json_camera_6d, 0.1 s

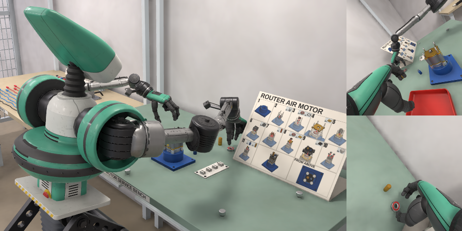R 251 103 1680, 0 94 34, 44 -30 85, 44, tips 15 18 124, 23 76 125, 6 77 125, -10 40 66, -21 39 59. L -27 15 1710, 31 93 21, -86 19 47, 66, tips 15 -6 125, 24 -87 125, 6 -87 125, -9 -40 66, -22 -39 59. Base. Camera 722, 1 -94 -34
{"right": {"position": [0.251, 0.103, 1.680], "rotation": [-0.898, -0.148, 0.413, 0.439, -0.300, 0.847], "gripper": 0.044, "thumb": [0.015, 0.018, 0.124], "index": [0.023, 0.076, 0.125], "middle": [0.006, 0.077, 0.125], "ring": [-0.010, 0.040, 0.066], "little": [-0.021, 0.039, 0.059]}, "left": {"position": [-0.027, 0.015, 1.710], "rotation": [-0.394, 0.329, -0.859, -0.864, 0.187, 0.468], "gripper": 0.066, "thumb": [0.015, -0.006, 0.125], "index": [0.024, -0.087, 0.125], "middle": [0.006, -0.087, 0.125], "ring": [-0.009, -0.040, 0.066], "little": [-0.022, -0.039, 0.059]}, "base": [0.000, 0.000, 0.000]}

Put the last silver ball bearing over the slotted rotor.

{"right": {"position": [0.250, 0.110, 1.682], "rotation": [-0.898, -0.149, 0.414, 0.439, -0.300, 0.847], "gripper": 0.044, "thumb": [0.015, 0.017, 0.124], "index": [0.023, 0.076, 0.125], "middle": [0.006, 0.077, 0.125], "ring": [-0.010, 0.040, 0.066], "little": [-0.021, 0.039, 0.059]}, "left": {"position": [-0.027, 0.015, 1.710], "rotation": [-0.393, 0.329, -0.859, -0.864, 0.187, 0.468], "gripper": 0.067, "thumb": [0.015, -0.005, 0.125], "index": [0.024, -0.087, 0.125], "middle": [0.006, -0.088, 0.125], "ring": [-0.010, -0.040, 0.066], "little": [-0.021, -0.039, 0.059]}, "base": [0.000, 0.000, 0.000]}
